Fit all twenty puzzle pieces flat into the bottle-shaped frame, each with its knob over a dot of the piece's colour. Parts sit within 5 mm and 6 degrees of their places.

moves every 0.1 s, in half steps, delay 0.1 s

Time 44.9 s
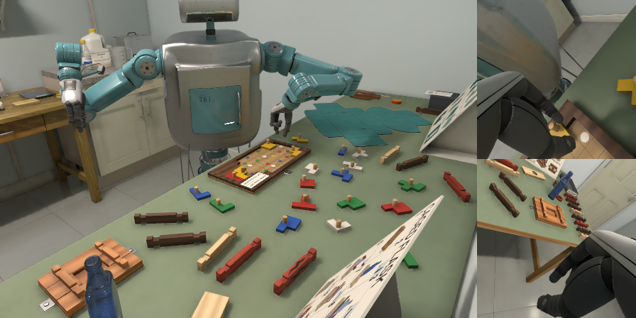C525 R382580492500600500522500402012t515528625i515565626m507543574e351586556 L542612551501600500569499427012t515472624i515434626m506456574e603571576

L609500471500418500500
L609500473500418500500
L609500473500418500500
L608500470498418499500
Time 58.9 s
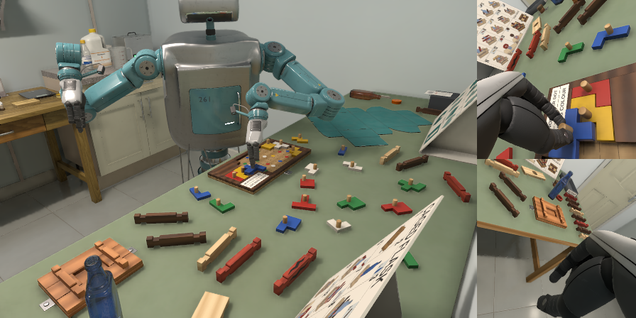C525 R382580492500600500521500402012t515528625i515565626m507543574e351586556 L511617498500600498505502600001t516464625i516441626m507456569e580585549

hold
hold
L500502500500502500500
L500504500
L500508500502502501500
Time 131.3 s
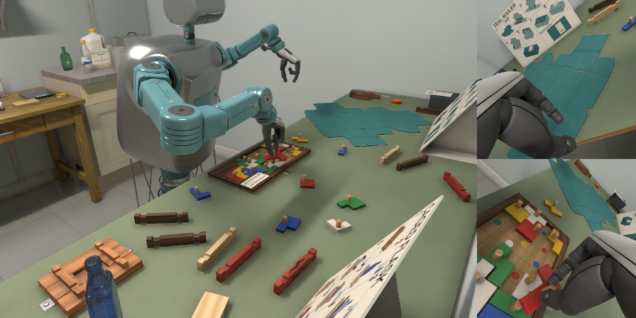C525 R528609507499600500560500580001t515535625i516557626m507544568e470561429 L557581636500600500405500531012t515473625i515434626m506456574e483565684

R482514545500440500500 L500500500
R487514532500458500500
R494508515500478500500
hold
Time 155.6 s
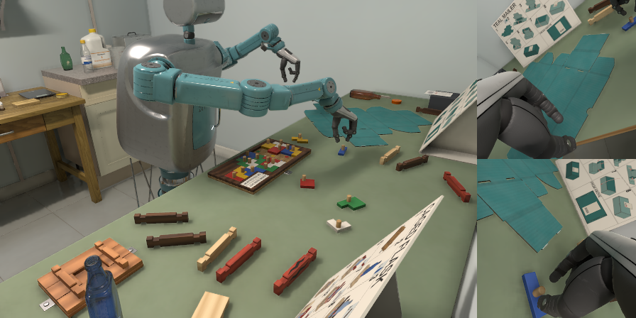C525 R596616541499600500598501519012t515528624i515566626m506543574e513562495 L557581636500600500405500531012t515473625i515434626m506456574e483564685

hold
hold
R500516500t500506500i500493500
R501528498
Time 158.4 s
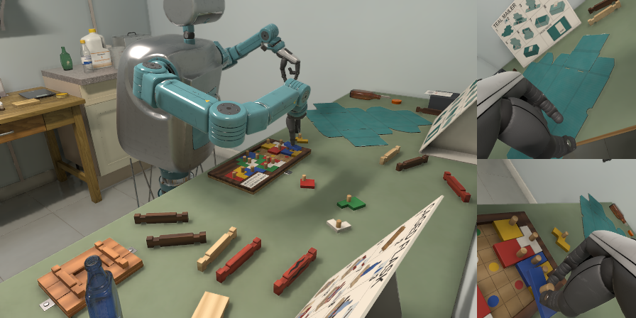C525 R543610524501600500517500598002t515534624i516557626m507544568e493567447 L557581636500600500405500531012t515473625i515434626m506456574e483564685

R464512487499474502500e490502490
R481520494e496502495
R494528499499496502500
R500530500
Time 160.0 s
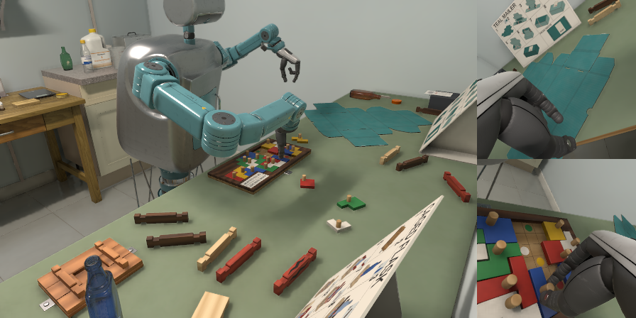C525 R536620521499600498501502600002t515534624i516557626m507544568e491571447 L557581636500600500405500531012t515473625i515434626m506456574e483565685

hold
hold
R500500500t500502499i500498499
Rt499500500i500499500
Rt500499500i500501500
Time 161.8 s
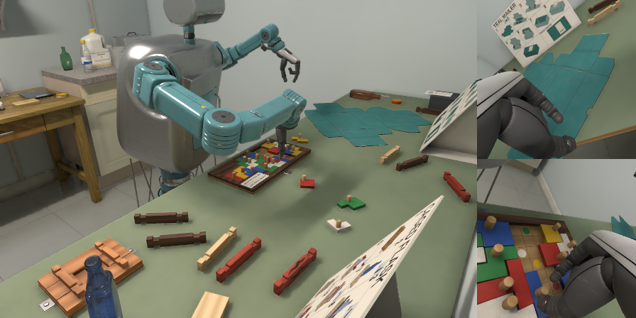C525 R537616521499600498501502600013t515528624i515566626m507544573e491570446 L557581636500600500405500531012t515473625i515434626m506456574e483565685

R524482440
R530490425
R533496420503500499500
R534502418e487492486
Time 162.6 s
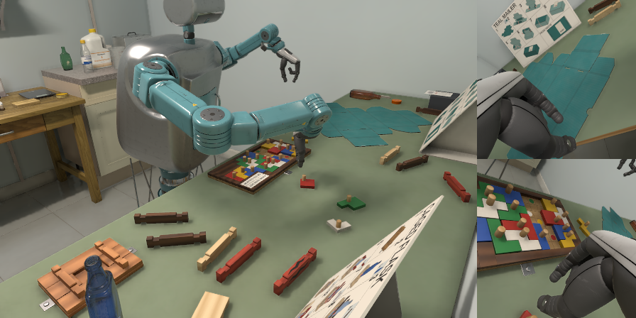C525 R549613491500600500502500600013t515527624i515566626m506544574e486567441 L557581636500600500405500531012t515473625i515434626m506456574e483564685

R513516468
hold
hold
R500500500
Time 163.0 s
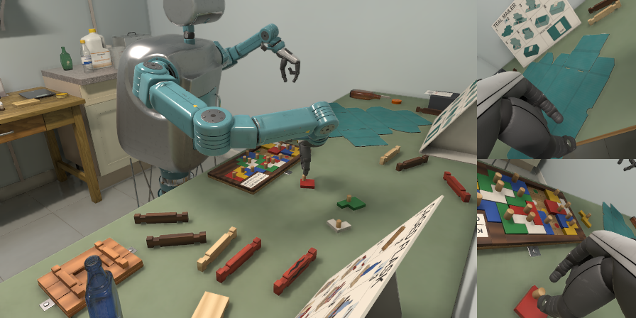C525 R551616485500600500502500600013t515527624i515566626m506544574e487568441 L557581636500600500405500531012t515473625i515434626m506456574e483564685

hold
R500508500t500505500i501493499
R500522500
R500530500i500494500
R500528500t500504500i500496500
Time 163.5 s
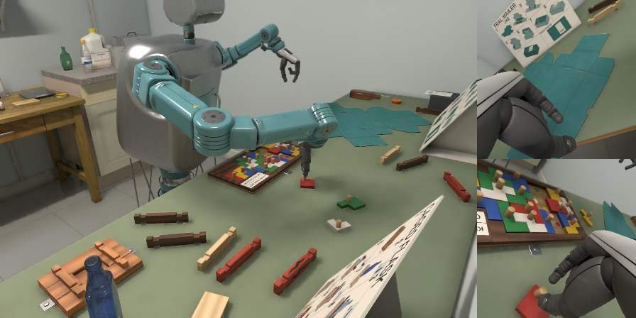C525 R551618485500600500502500600007t515531624i516561625m506544574e487568441 L557581636500600500405500531012t515473625i515434626m506456574e483564685

R499518502t500504500i500496500
R499508502t500504500i501495500
Rt500501499i500498499
Rt501503499i501497499m500500498
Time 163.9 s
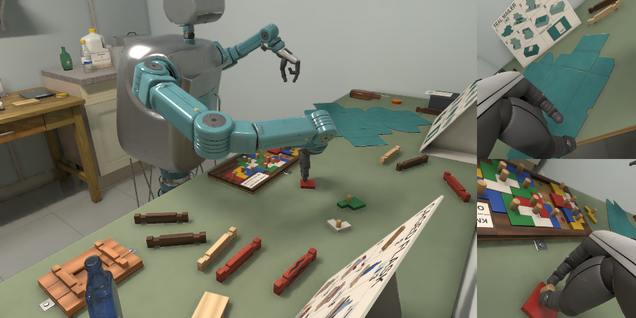C525 R551622485500600500502500600002t515534625i516558626m506544574e486570442 L557581636500600500405500531012t515473625i515434626m506456574e483564685

Rm501500497
Rt501506499i501495499
Rm500500497
R500486500
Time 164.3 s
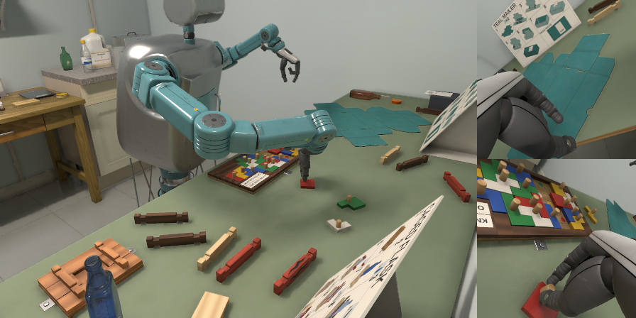C525 R551622485500600500502500600002t515534624i516557626m507544572e486570442 L557581636500600500405500531012t515473625i515434626m506456574e483564685

R502458501t500505499m500500497
R498442515501504498500e499472490
R493450542500514500500e495476488
R486466570500524500500e494486490
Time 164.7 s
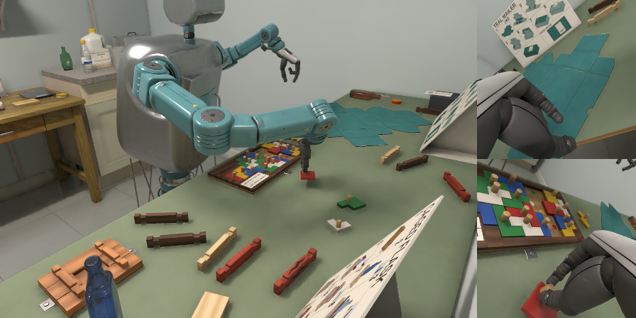C525 R551614487500600500504500600002t515534625i516557626m506544569e486567441 L557581636500600500405500531012t515473625i515434626m506456574e483564685

R483478589500532500500e497494496
R482484600502534501500e504494502
R480492603502536501500
R481500604500536500500
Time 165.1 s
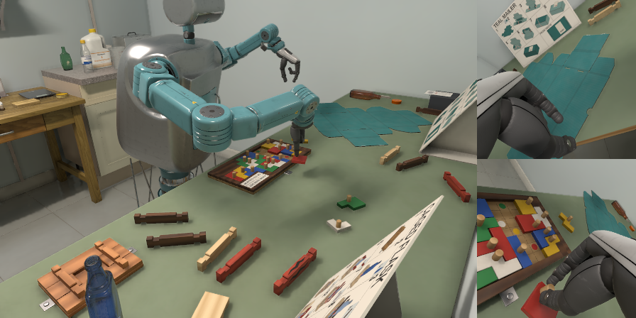C525 R547609506500600499526501596002t515534625i516557626m507544568e486565440 L557581636500600500405500531012t515473625i515434626m506456574e483564685

R481504601501534498500
R483508589503530499500
R487512568502524501500
R492512544502516501500
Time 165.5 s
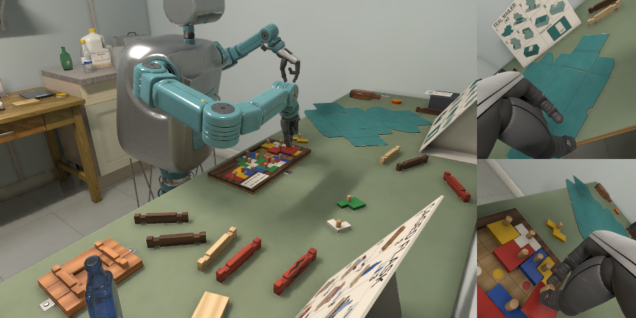C525 R543610526500600499548501588002t515534625i516557626m507544568e492565445 L557581636500600500405500531012t515473625i515434626m506456574e483564685

hold
R499502502
hold
hold
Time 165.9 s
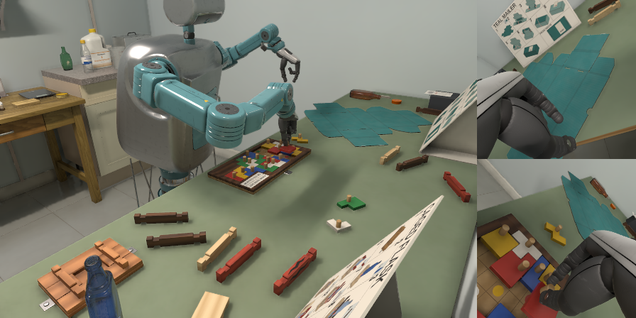C525 R542612530500600500552500585002t515534625i516557626m507544568e494566448 L557581636500600500405500531012t515473625i515434626m506456574e483564685

R500514500500502500500
R498526499498502499500
R498528499
R500520500
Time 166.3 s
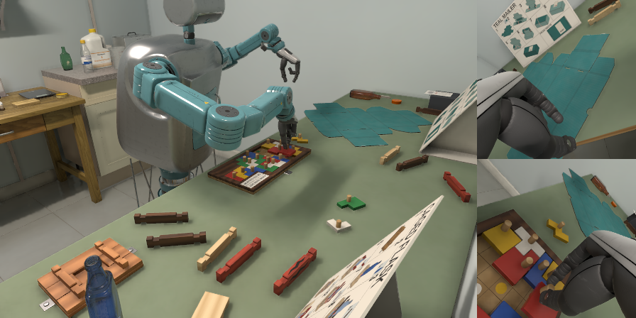C525 R542615530500600499553501585002t515534625i516557626m507544568e493568448 L557581636500600500405500531012t515473625i515434626m506456574e483565685

hold
R500504500t501505499
hold
hold
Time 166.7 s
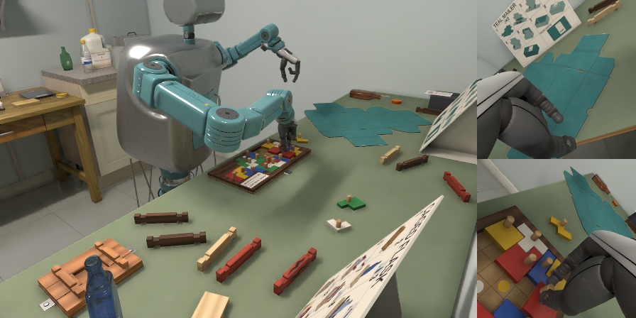C525 R542617530500600499553501585002t515534625i516557626m507544568e493569448 L557581636500600500405500531012t515473625i515434626m506456574e483565684

hold
R500504500
R500510500499500497500
R500512500e500498500
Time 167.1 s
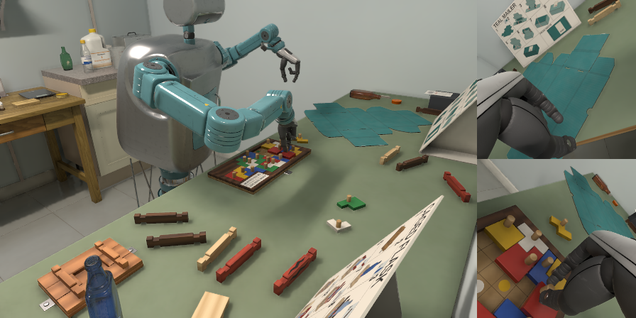C525 R542618530500600499553501585002t515534625i516557626m507544568e493569448 L557581636500600500405500531012t515473625i515434626m506456574e483565684

R501510498
R504506497
hold
R500502500
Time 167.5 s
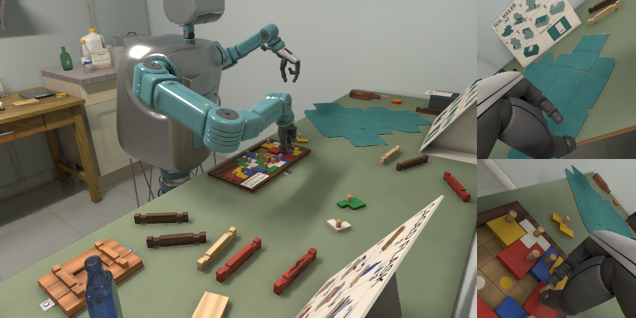C525 R543620529501600499553500585002t515534625i516557626m507544568e493569448 L557581636500600500405500531012t515473625i515434626m506456574e483564685

R500502500
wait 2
Rt501503499i500497499
R500500500t500501500i500499500
Rt500499500i500501500
Rt500498500i500502500
Rt500498500i500502500
Rt500497500i500503500
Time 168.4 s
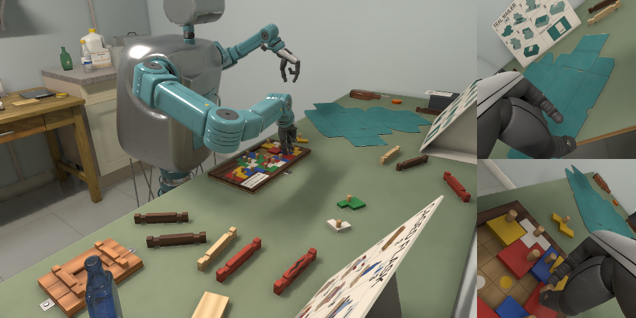C525 R543620529501600499553500585004t515532625i516559626m507544568e493569448 L557581636500600500405500531012t515473625i515434626m506456574e483564685

Rt500494500i499507500m500500502
Rt500496500m500499503
Rm500499503
Rm500500502
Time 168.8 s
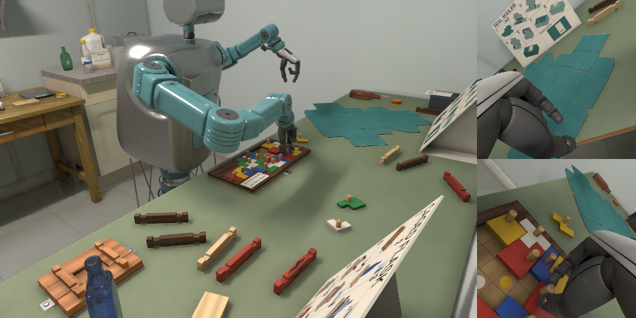C525 R543620529501600499553500585011t515528625i516564626m507544570e493569448 L557581636500600500405500531012t515473625i515434626m506456574e483564685

Rm500500502
Rm500500502
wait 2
R500494500m500501501
R500472500
R501456489500502500500
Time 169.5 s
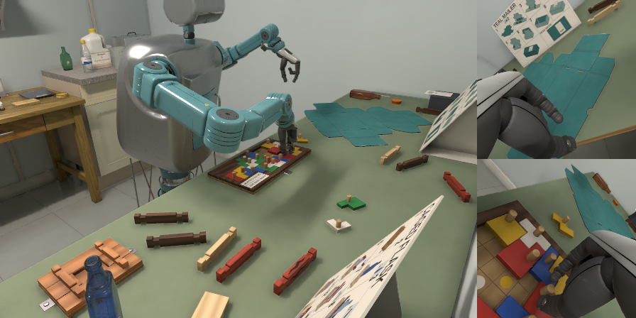C525 R543619529501600499553500585013t515527625i515566626m507543574e493568448 L557581636500600500405500531012t515473625i515434626m506456574e483564685

R508464461500508500500
R515478431502516501500
R518490409502522501500
R519494399500524500500
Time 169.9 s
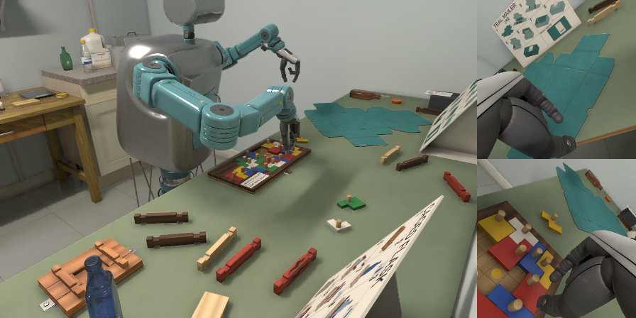C525 R544612522501600499558500582013t515527625i515566626m507544574e489566443 L557581636500600500405500531012t515473625i515434626m506456574e483564685

R520498394499524502500
R520500393500524500500e452488462
R520502393500524500500e455486466
R520500393500524500500
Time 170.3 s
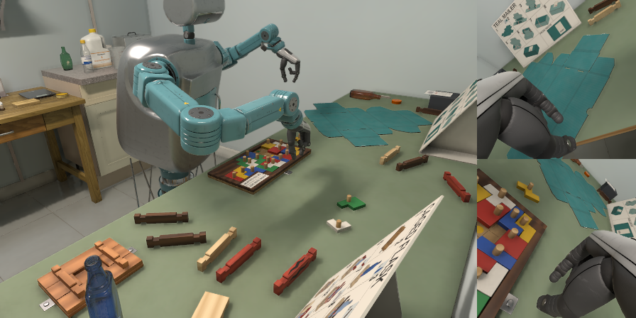C525 R549612500501600500571500570013t515527625i515566626m507544574e479564434 L557581636500600500405500531012t515473625i515434626m506456574e483565685

R522500393500526500500
R522500393500526500500
R520500393500524500500
R520500393500524500500
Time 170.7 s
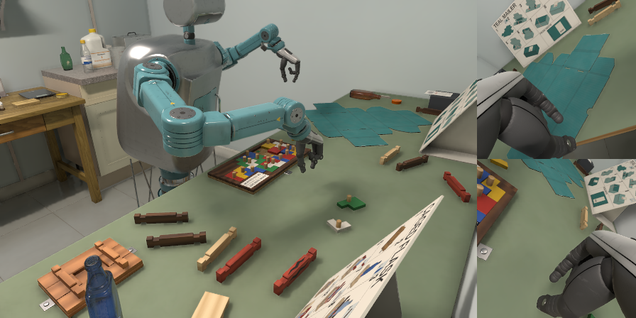C525 R554612474500600500584500554013t515527625i515566626m507544574e469562428 L557581636500600500405500531012t515473625i515434626m506456574e483565684

R520502394499524502500
R522500393499524502500
R522502393498524499500e495492497
R521504395498526499500e498492499
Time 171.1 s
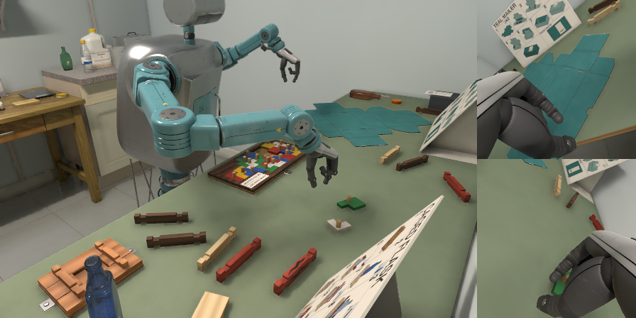C525 R557612454499600500591500540013t515527625i515566626m507544574e467562427 L557581636500600500405500531012t515473625i515434626m506456574e483565684

R520508397500524500500e505498503
R519514408500522500500
R516518426498518499500
R510518448498512499500
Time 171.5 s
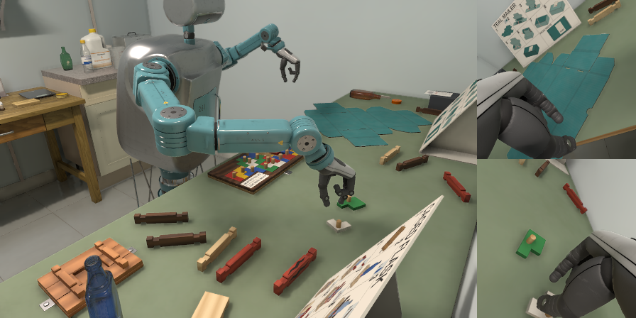C525 R562614432500600501597500524013t515527625i515566626m507544574e468562428 L557581636500600500405500531012t515473625i515434626m506456574e483565685

R505510475
hold
hold
hold
